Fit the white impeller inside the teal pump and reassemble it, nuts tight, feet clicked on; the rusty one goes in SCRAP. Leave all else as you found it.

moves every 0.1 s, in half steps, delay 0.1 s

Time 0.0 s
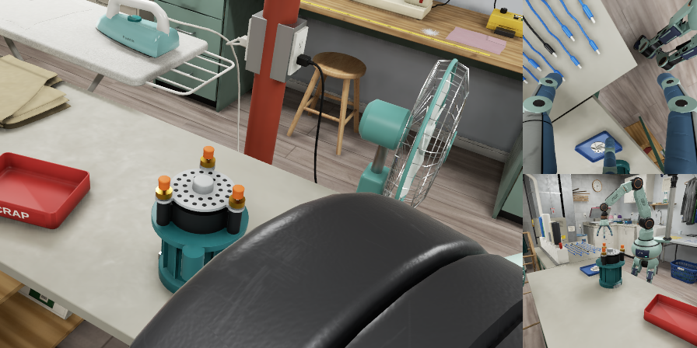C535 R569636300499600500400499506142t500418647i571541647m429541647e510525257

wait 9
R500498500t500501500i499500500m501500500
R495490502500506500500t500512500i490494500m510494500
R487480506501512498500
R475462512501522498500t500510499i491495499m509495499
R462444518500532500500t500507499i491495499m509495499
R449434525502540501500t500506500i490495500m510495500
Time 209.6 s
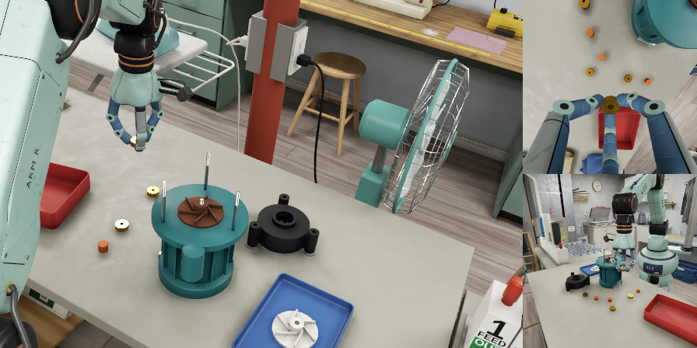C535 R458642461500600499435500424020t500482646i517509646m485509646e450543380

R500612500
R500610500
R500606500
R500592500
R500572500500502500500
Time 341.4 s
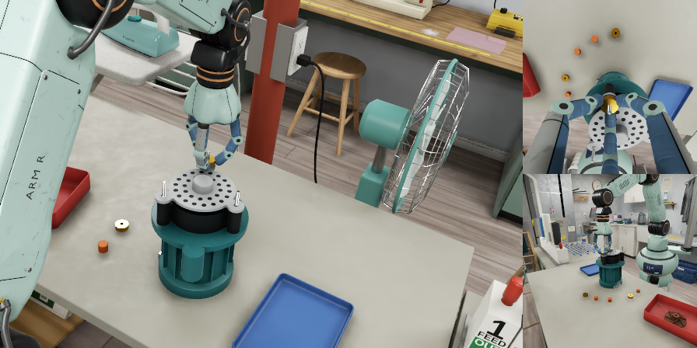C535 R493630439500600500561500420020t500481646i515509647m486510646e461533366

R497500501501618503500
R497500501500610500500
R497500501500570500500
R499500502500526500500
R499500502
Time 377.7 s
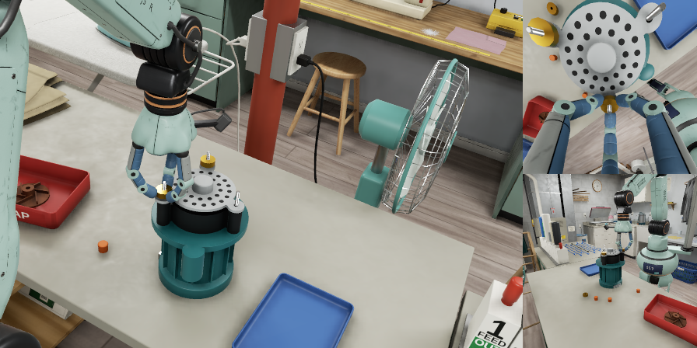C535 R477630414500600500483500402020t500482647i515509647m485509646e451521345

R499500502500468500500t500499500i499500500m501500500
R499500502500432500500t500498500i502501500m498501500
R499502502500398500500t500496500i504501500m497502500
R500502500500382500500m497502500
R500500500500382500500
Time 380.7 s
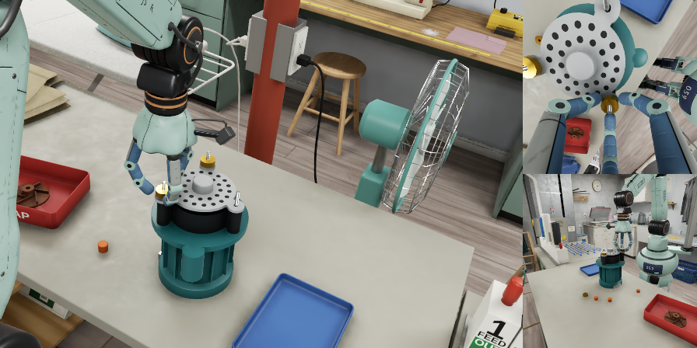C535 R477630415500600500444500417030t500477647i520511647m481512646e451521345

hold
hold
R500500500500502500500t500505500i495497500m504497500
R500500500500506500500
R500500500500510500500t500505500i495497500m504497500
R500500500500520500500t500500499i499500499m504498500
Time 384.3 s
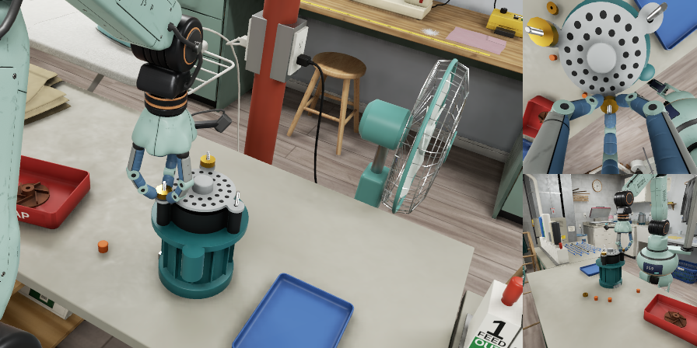C535 R477630414500600500483500401020t500481647i515509647m485509646e451521345

R499498502500498500500t500509496i491493495m509491494
R499498502500486500500t500503499i497498499m503497499
R500498500500468500500t500499500i501501500m499500500
R500498500500432500500t500497500i503501500m497502500
R498498499500400500500t500496499i503501499m497502499
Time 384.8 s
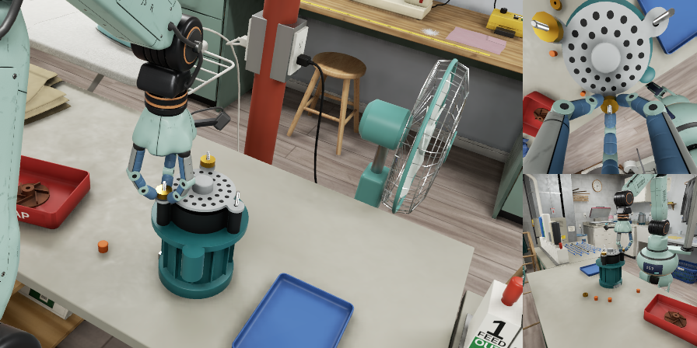C535 R477630414500600500494500400022t500480647i516511647m484510647e451521345

R500500500500384500500
R500500500500380500500t500499500i502501500
R500500500501380498500
R500500500501382498500i501500500m499500501
R500500500500382500500
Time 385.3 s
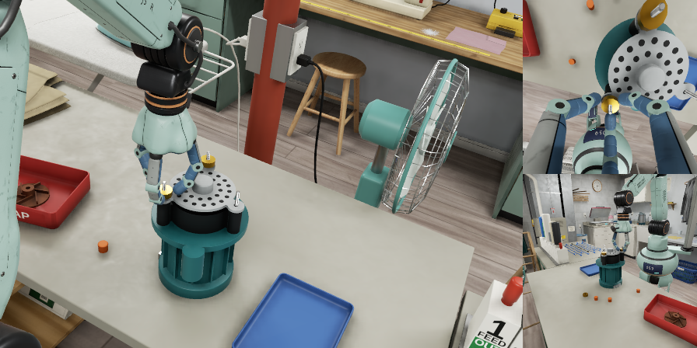C535 R477630414500600500582500443029t500477646i520512647m481512646e451521345

R500500500498380499500
R500500500498382499500
R500500500500382500500
R500500500500380500500
R500500500501382498500
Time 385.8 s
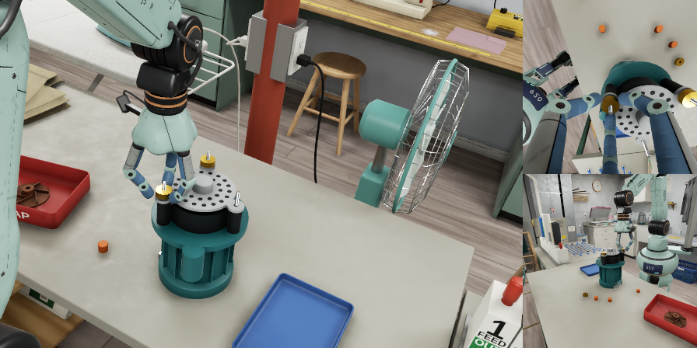C535 R477630414500600500592500538030t500477647i520512647m480512647e451521345

R500500500501382498500
R500500500500380500500
R500500500498380499500
R500500500499382497500
R500500500501382498500
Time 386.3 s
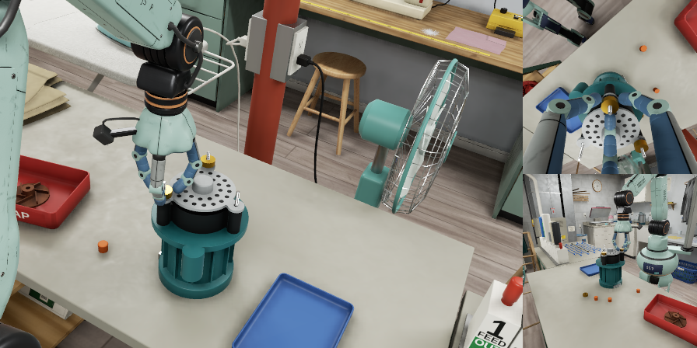C535 R477630414500600500507500600030t500477647i520512647m480512647e451521345

R500500500500382500500
R500500500498380499500
R500500500499382497500
R500500500501380498500
R500500500500382500500
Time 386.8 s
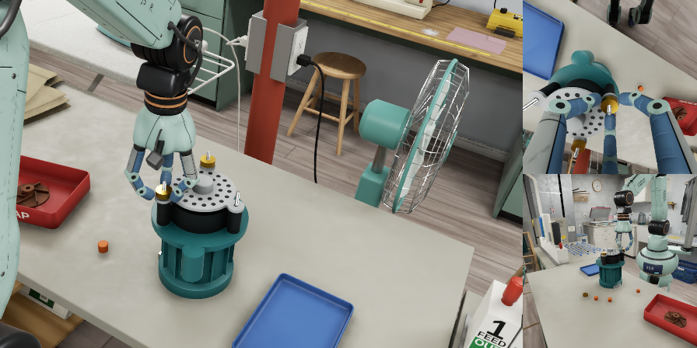C535 R477630414500600500414500550030t500477647i520512647m480512647e451521345

R500500500498382499500
R500500500498382499500
R500500500500382500500
R500500500501390498500
R500500500501430498500
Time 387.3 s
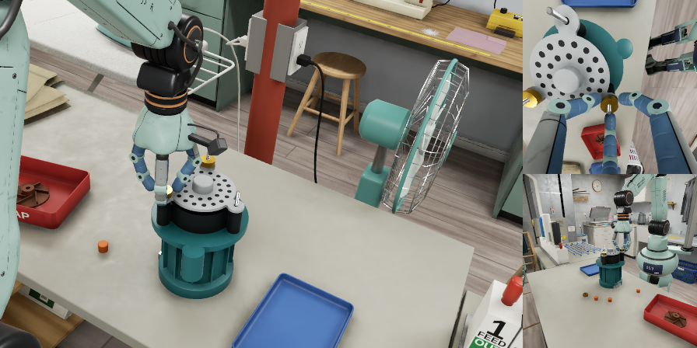C535 R477630414500600499416500446030t500477647i520512647m480512647e451521345

R500500500500474500500
hold
hold
R500500500500504500500t500505500i496497500m504497500
R500500500500506500500
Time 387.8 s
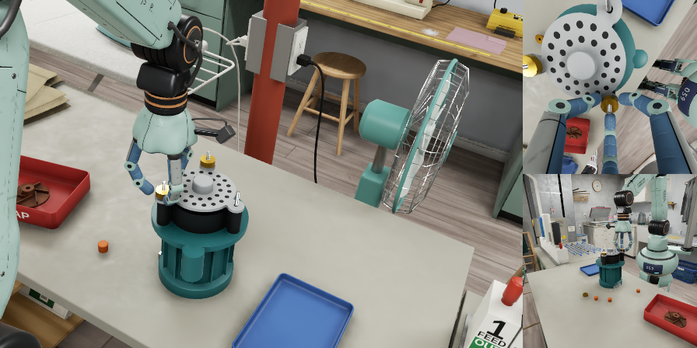C535 R477630414500600500446500416030t500477647i520512647m480512647e451521345

R500500500500508500500t500505500i495498500m505497500
R500500500500518500500t500499500i498499500m505497500
R500500500500558500500t500504498i496498498m504498498
R500502500500598500500t500508496i491495495m508494495
R500502500502614501500t500512495i486494493m512491492
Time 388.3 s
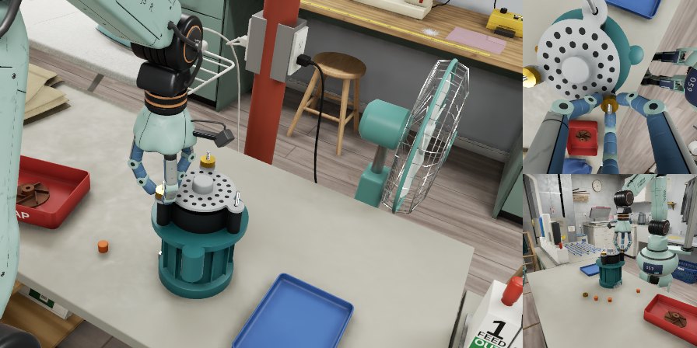C535 R477630414500600500428500430023t500480647i518509647m485510648e451521345

R500500500501620503500t500512495i485494493m513490492
R500500500499620502500
R500500500499620502500
R500498500500620500500
R500498500500620500500i486495493
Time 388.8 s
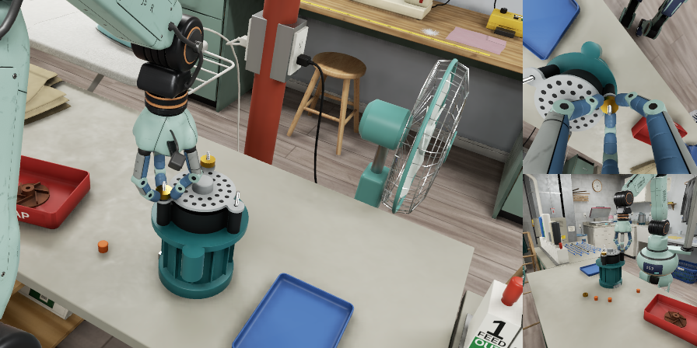C535 R477630414500600500405500532020t500482646i516508646m485510647e451521345

R500500500500618500500
R500500500502620501500
R500498500501620503500
R500498500501620503500
R500500500500622500500
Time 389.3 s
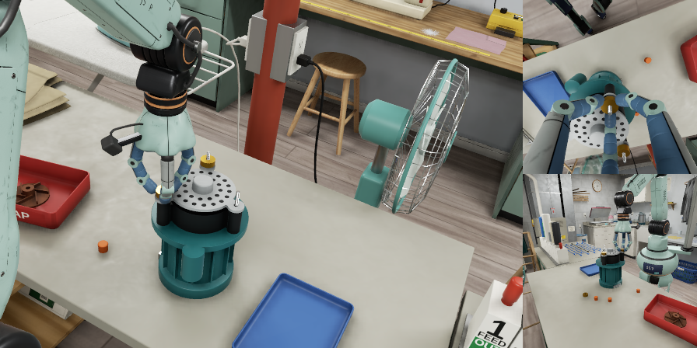C535 R477630414500600500486500599020t500482646i516508646m485510647e451521345

R500498500500622500500
R500498500501620503500
R500498500501618503500
R500498500500620500500t500510496i485495493m513489492
R500498500500622500500
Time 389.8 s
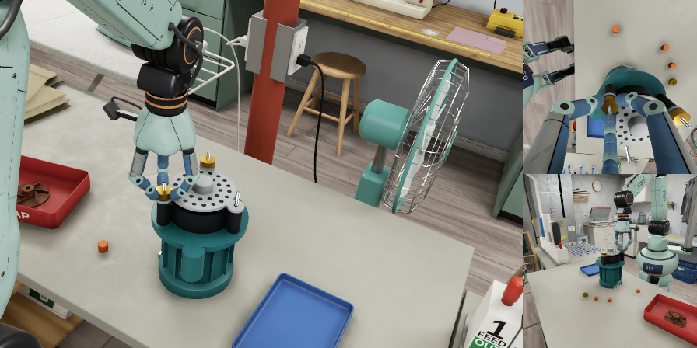C535 R477630415500600500583500556020t500482646i516508646m485510647e451521345

R499498497502618501500
R499498497502618501500
R498498499499620502500
R500498500499620502500i484496493m512487492
R500498500500620500500
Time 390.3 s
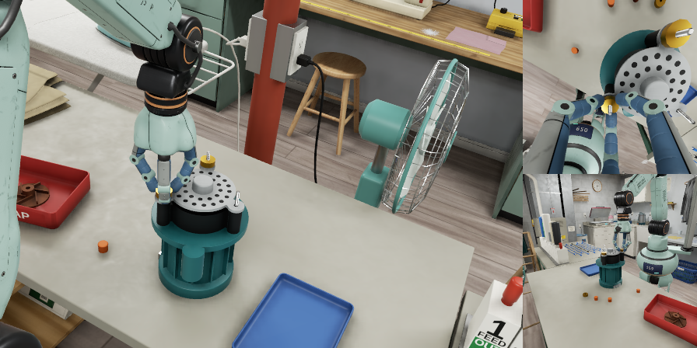C535 R477630415500600500586500449020t500482646i517508647m486512646e451521345

R498498499500614500500i483498492m509484492
R500500500500588500500
R500500500500560500500i483498493m506481493
R500500500500476500500
Ri484500494
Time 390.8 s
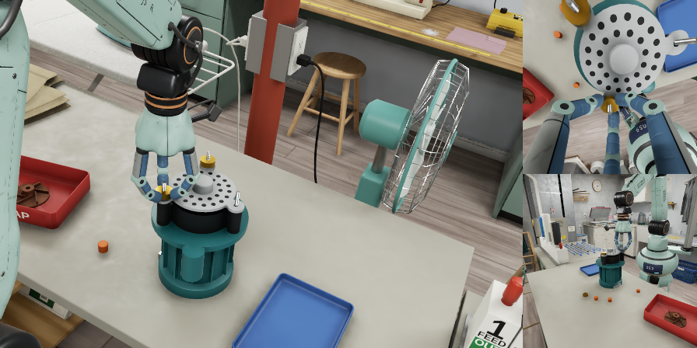C535 R477630414500600500520500402020t500481647i516507646m489514646e451521345

R497500501500484500500
R497500501
Rt500512494i487497494
R500500500500500500500
hold
hold
Rt500512495i488496494
R500500500500500500500
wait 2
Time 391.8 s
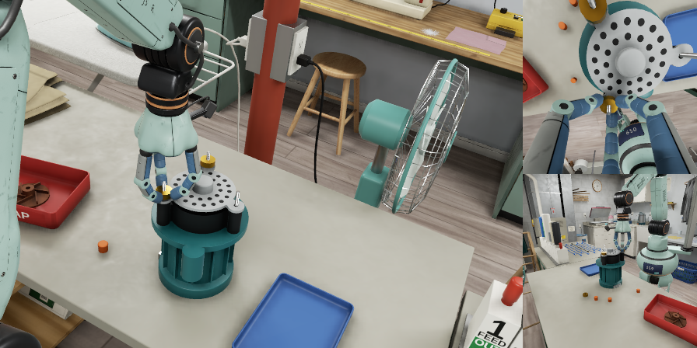C535 R477630414500600500536500407020t500480647i514509646m486511646e451521345

hold
Rt500509496i492497496m508490494
R497500501500502500500t500503499i497499499m502495499
Rt500499500i501501500m499500500
R497498501t500497500i502502500m497501500
Rt500495500i504503500m495501500
Rt500493500i507504500m491502500
Rt500496500m492501500
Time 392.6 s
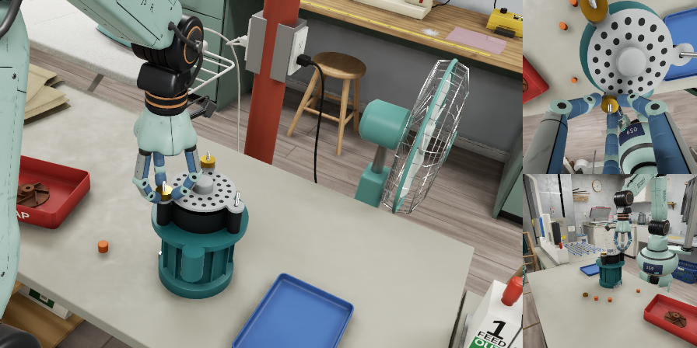C535 R477630415500600500535500406027t500477647i517511646m484513647e451521345

Ri504501501m495500500
hold
Ri501500500
R500498500
R500488500500492500500
R500474500500482500500
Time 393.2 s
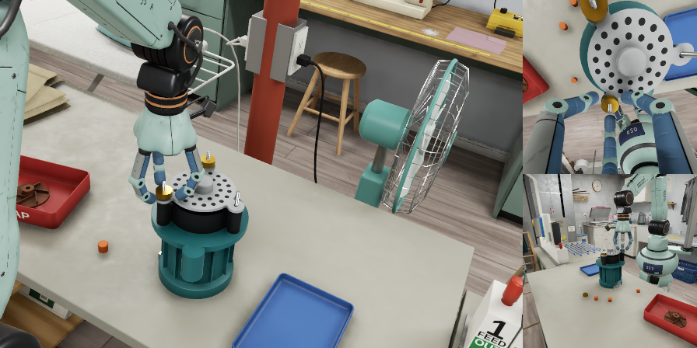C535 R477630415500600500535500406038t500473647i523514647m477514647e451521345

R505458510500466500500
R512450525500450500500
R530466555500438500500
R544486581498432499500
R550500594498432499500
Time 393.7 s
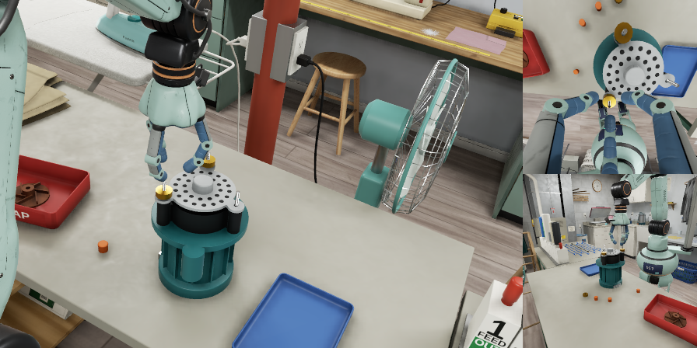C535 R479621418500600500561500421038t500473647i523514646m477514647e451522347

R551502596501430498500
R550500594503432499500
R550500594503430499500
R549506591500430500500
R546512586500430500500
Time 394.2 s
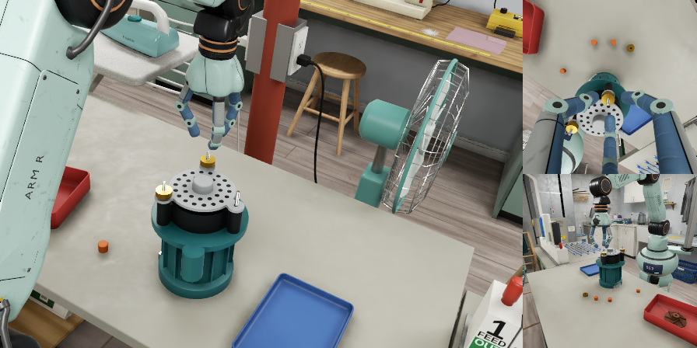C535 R494620446500600500598500480038t500473647i523514646m477514647e461535368

R538524573503432499500
R532538560503432499500
R524552547503432499500
R518568538501430498500
R513582524501430498500
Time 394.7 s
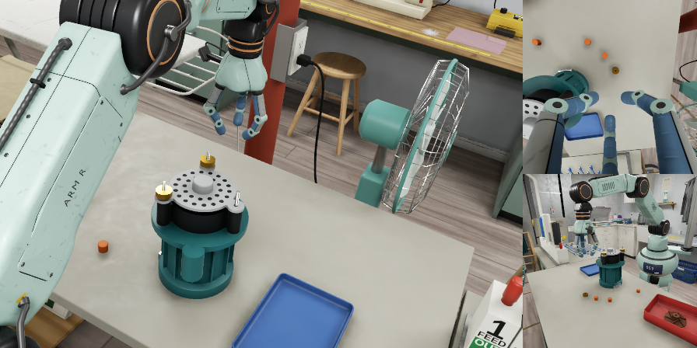C535 R504629464500600499590501544038t500473647i523514646m477514647e470553385

R506594513500430500500
R502602505502432501500
R500604500502432501500
R500598500501436498500
R500590500501442498500
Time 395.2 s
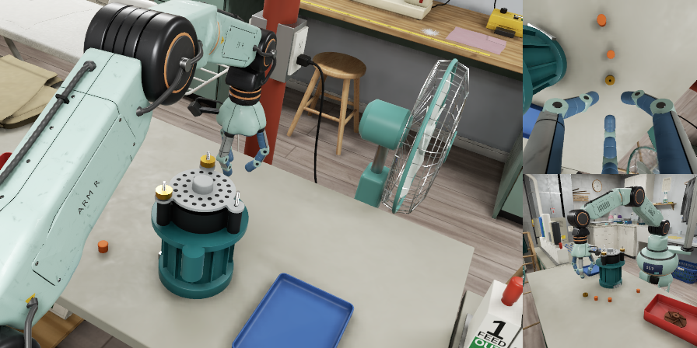C535 R506651467500600500551501586038t500473647i523514646m477514647e473564392

R500566500500458500500
R500538500500474500500
R500516500
R500504500502496501500
R500500500
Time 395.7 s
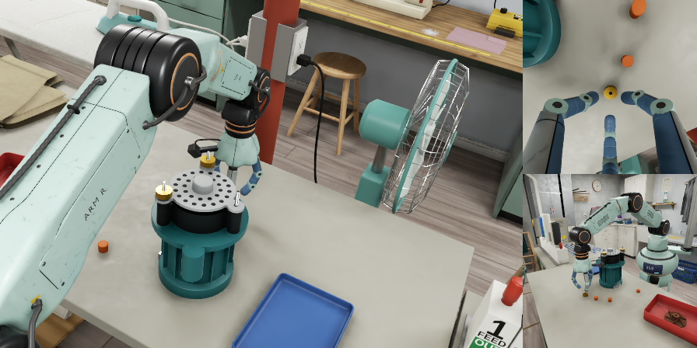C535 R506669467500600499513501599038t500473647i523514646m477514647e474570395

hold
Rt500502500m501499500
R499508502t500505498i495497498m505497498
R499520502t500501500i500499500m501499500
R500536500i500499500
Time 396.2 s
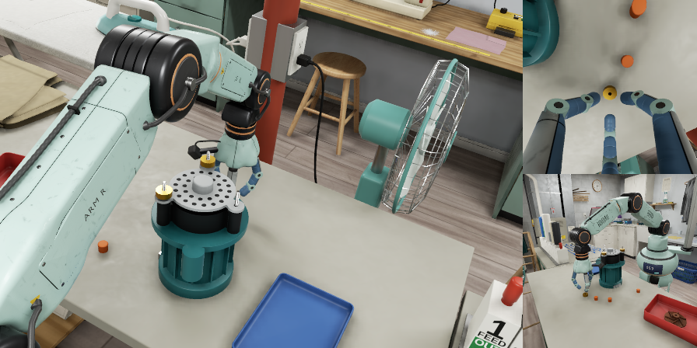C535 R506670467500600500513500599035t500475647i522513646m478513646e474571395

R500546500
R500540500i500500501
R500528500
R500514500
hold
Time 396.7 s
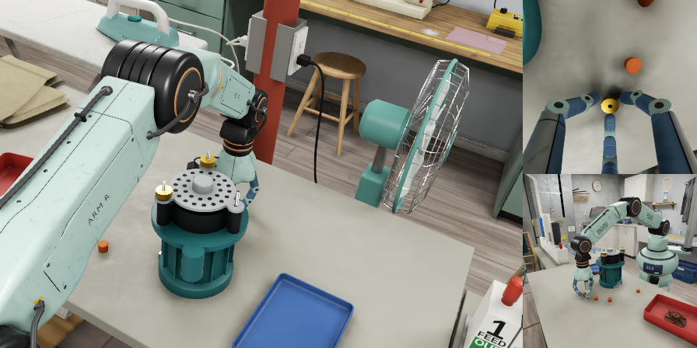C535 R506680467499600500513500599034t500475647i522512647m478513647e475576397

hold
Rt500506500i495498500m504498500
hold
Rt500506500i495497500m504497500
Rt500506500i495497500m504497500
Rt500506500i499499500m504497500
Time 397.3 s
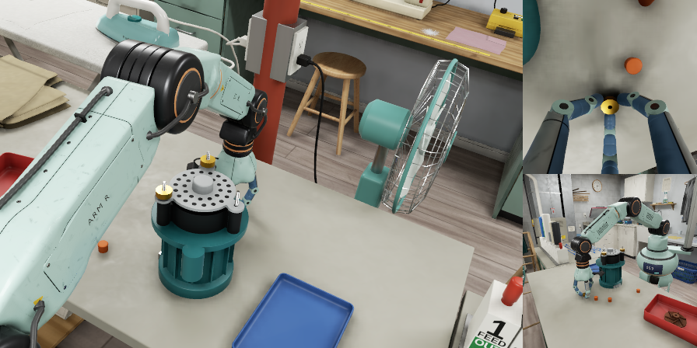C535 R506680467500600500513500599024t500481647i518510647m482510647e475576397

Rt500502499i498498499m501499499
Rt500505497i493496496m506497497
Rt500508496i488493494m510494495
Rt500510495i487492493m512493494
Ri488492494
R500492500t500509496
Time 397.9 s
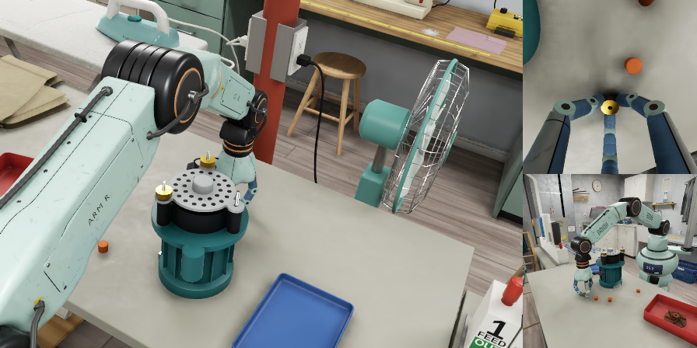C535 R506680467500600500513500599021t500483647i516510647m483509646e475576397

R500480500
R500456500
R500428500
R500406500
R500396500
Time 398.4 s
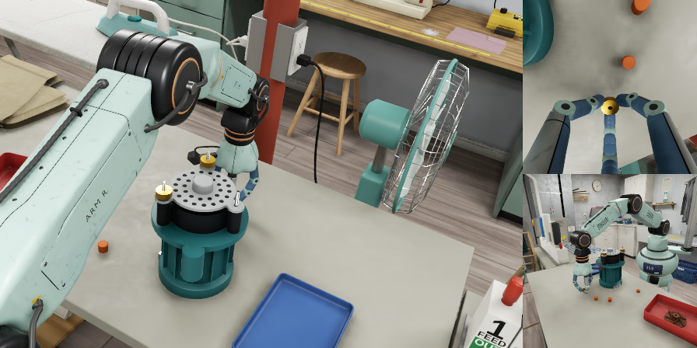C535 R506671468500600500513500599021t500483647i516510647m483510646e474571395

R500390500498498499500
R500392500498492499500
R500400500500474500500
R500410500500452500500
R499422497500438500500
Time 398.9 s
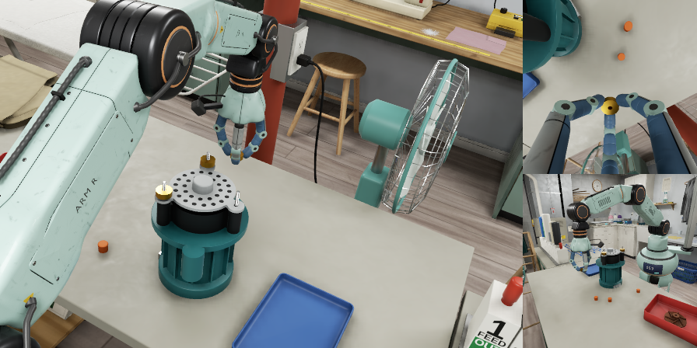C535 R506642468500600500504500600021t500483647i516510647m483510646e472560390

R500428494498432499500
R501434485498430499500
R501446473500432500500
R500462458500432500500
R502474446500432500500
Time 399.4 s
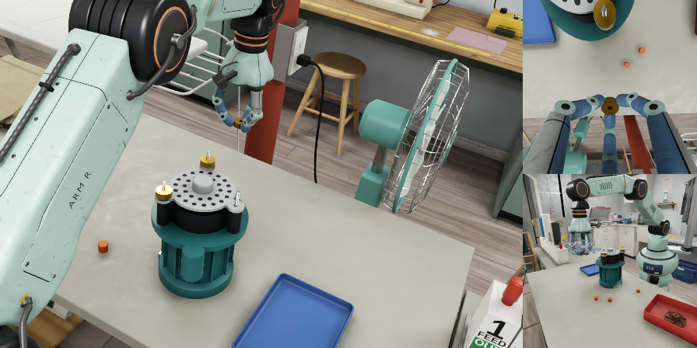C535 R506624464500600500445500584021t500483647i516510647m483510646e471553385

R502486435498432499500
R500496426498432499500
R502500422500430500500
R500500420500430500500
R500498420499432497500
